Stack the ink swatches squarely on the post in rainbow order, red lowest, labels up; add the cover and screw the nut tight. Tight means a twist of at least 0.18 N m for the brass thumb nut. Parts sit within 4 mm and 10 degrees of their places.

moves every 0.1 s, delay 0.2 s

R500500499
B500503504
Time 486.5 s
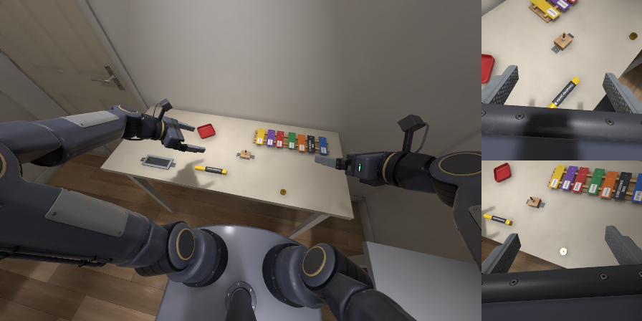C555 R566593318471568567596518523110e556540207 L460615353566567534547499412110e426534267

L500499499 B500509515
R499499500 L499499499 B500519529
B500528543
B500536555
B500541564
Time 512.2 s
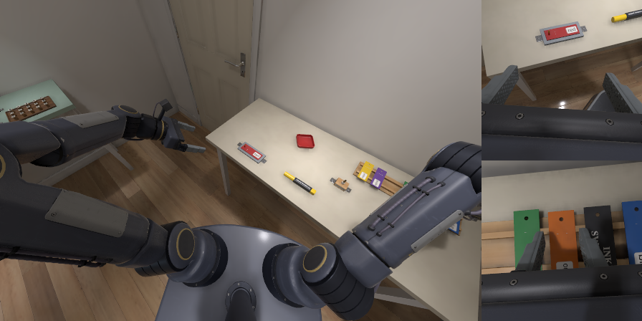C555 R695661318539581544576500435043e610567292 L460615353566567534547499412110e425534266

R499507499
R499503499
hold
hold
R499499499500500500493
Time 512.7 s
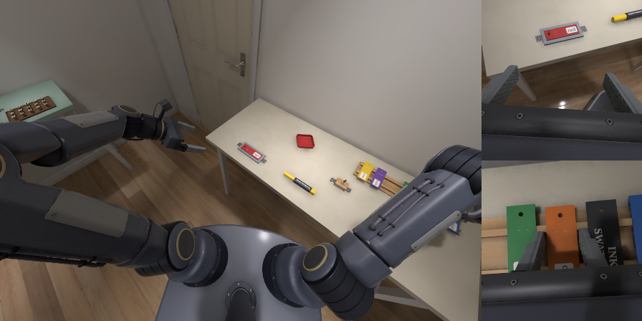C555 R695666318539581544576500435043e612570292 L460615353566567534547499412110e425534266

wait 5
R499499499500500500496
hold
hold
R499494500
R498487500
R492477502500499500500
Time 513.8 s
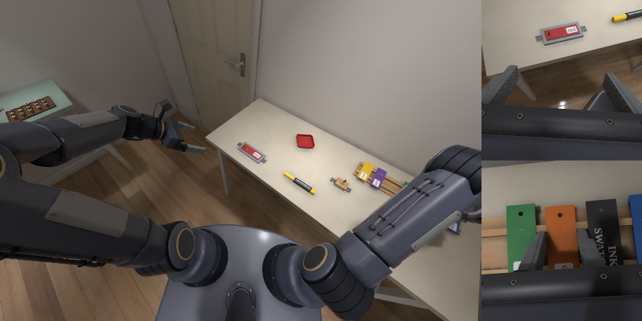C555 R695666318539581544576500435039e611569292 L460615353566567534547499412110e425534266

R484472505500498500500
R469471511500495500500
R455475517500493500500
R443483522500489501500e469469492
R437491524500485501500e473474491
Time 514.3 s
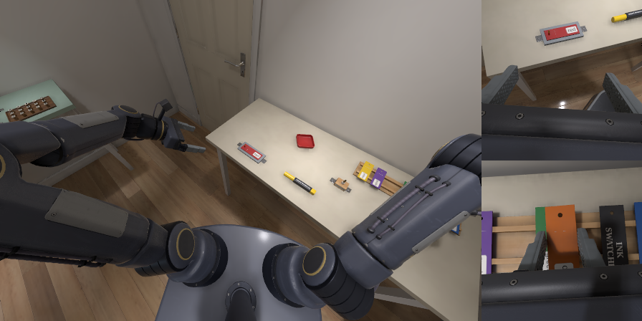C555 R686654321537581546579500438039e604560290 L460615353566567534547499412110e425534266

R434496525500483501500
R435499525499482501500
R434500525499482500500
R434500525500482500500
R436499523500482501500
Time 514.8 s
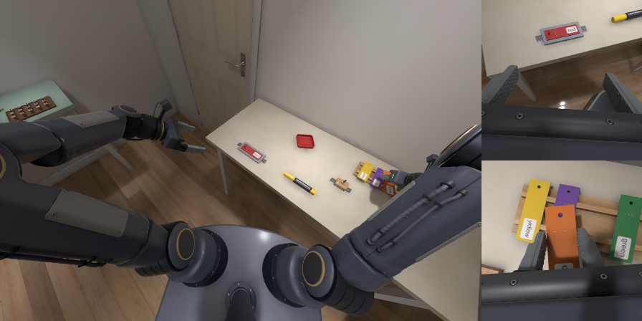C555 R649651335520582554594499466039e589544282 L460615353566567534547499412110e426534266

R435499524499482501500
R434500524499482500500
R436500523500483500500
R436500522500482501500e485497505
R436499522500482501500
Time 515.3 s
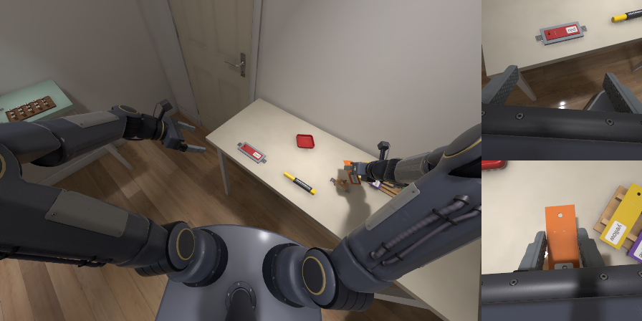C555 R617651347503582557600499495039e584540279 L460615353566567534547499412110e426534266

R434499523499482500500
R435499523499483500500
R434500523500482500500
R436499523500482500500
R436499522500482500500
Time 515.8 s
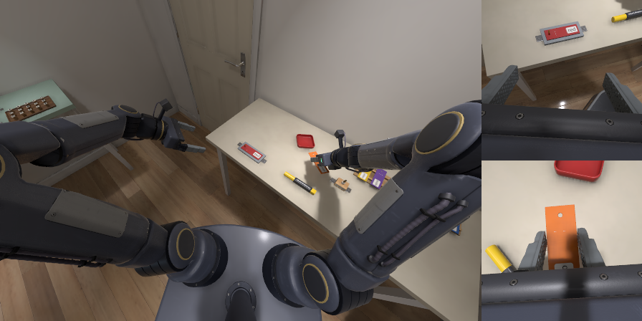C555 R579651360483583553595500530039e573539285 L460615353566567534547499412110e426534266

R436499522500482500500
R435499522500482501500
R435499522500483501500
R437499521500484500500e466511520
R436501521500484500500e463514520
